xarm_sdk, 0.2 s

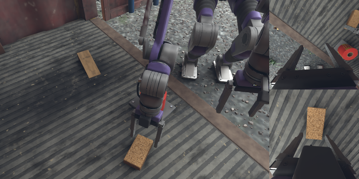R 597 -307 38, 19 -6 -98, -32 -95 0, 80. L 566 -53 211, 0 0 -100, 0 -100 0, 80. Camera 955 -291 691, -66 -9 -74, -14 99 0
right.set_servo_cartesian([596.8, -307.3, 38.0, -179.9, -11.8, -18.6])
right.set_gripper_position(850)
left.set_servo_cartesian([566.1, -52.6, 211.2, -180.0, 0.0, 0.0])
left.set_gripper_position(850)

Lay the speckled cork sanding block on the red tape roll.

right.set_servo_cartesian([596.8, -307.3, 25.3, -179.9, -11.8, -18.6])
left.set_servo_cartesian([566.1, -52.5, 211.4, -180.0, 0.0, 0.0])
